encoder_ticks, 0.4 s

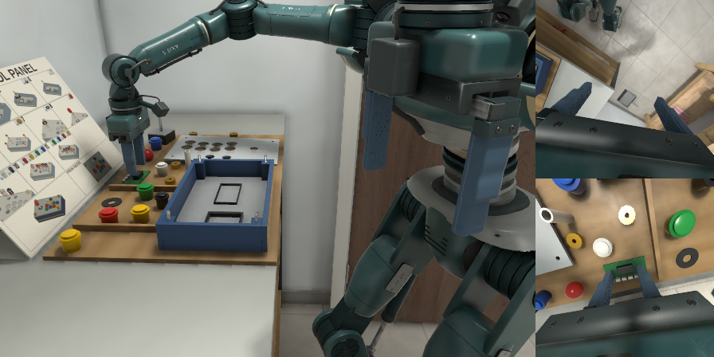R joints 98 46 -117 68 -76 72 -137, 555 -366 46, 0 1 -100, 42 91 1, 42. L joints 107 71 -80 124 -70 109 -123, 334 289 256, 0 0 -100, 0 100 0, 110. Torso joints 407. Base. Camera 546 537 401, -29 -86 -42, -95 32 -1
3158,2571,712,2821,1184,2866,493,42,3270,2853,1140,3455,1256,3283,646,110,407,0,0,2048

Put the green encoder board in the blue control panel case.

3134,2560,703,2807,1185,2840,490,42,3270,2853,1140,3455,1256,3283,646,110,407,0,0,2048
